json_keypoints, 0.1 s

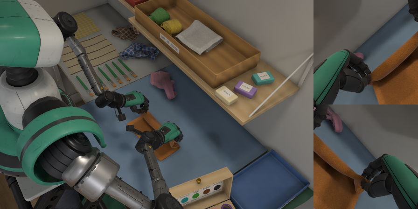R 440 -90 68, 33 2 -94, 90 30 32, 2, tips 14 42 122, 21 59 125, 4 60 126, -13 53 122, -28 55 110. L 425 103 62, 32 1 -95, -94 9 -32, 0, tips 17 -44 122, 20 -58 125, 4 -57 125, -12 -54 122, -27 -56 109. Base. Camera -26 -653 1092, 38 55 -75, 83 -56 1
{"right": {"points": [400.6, -92.6, 181.2, 430.3, -93.4, 64.5, 449.7, -86.9, 71.4], "thumb": [14.3, 42.4, 122.2], "index": [20.6, 58.6, 125.3], "middle": [3.8, 59.6, 126.1], "ring": [-12.7, 52.9, 121.9], "little": [-27.6, 55.0, 109.6]}, "left": {"points": [386.9, 102.0, 176.1, 415.7, 104.0, 59.2, 434.6, 102.3, 65.5], "thumb": [16.5, -43.6, 121.9], "index": [20.4, -58.4, 125.0], "middle": [4.2, -57.4, 124.5], "ring": [-12.2, -53.9, 122.0], "little": [-27.1, -55.9, 108.8]}, "base": [0.0, 0.0, 0.000]}

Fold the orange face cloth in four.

{"right": {"points": [381.8, -94.3, 162.6, 422.2, -94.4, 49.2, 439.6, -88.4, 57.1], "thumb": [17.1, 53.1, 118.4], "index": [20.4, 50.2, 122.5], "middle": [4.7, 54.2, 123.6], "little": [-27.7, 55.8, 109.6]}, "left": {"points": [367.3, 99.9, 157.8, 405.4, 102.6, 43.6, 423.7, 100.7, 51.4], "thumb": [17.0, -52.5, 118.3], "index": [20.6, -50.7, 122.8], "middle": [4.3, -56.0, 123.3], "little": [-27.0, -55.8, 108.9]}, "base": [-0.1, 0.0, 0.000]}
